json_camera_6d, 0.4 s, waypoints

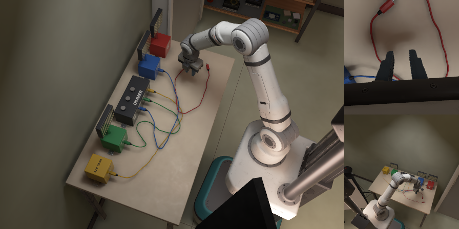R 89 -208 1623, 4 39 92, 80 54 -27, 25. Base. Camera 1416, 3 -47 -88
{"arm": {"position": [0.089, -0.208, 1.623], "rotation": [0.599, -0.746, 0.291, 0.799, 0.537, -0.269], "gripper": 0.025}, "base": [0.000, 0.000, 0.000]}

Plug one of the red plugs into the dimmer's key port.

{"arm": {"position": [0.100, -0.248, 1.645], "rotation": [0.888, -0.448, 0.104, 0.447, 0.790, -0.420], "gripper": 0.025}, "base": [0.000, 0.000, 0.000]}
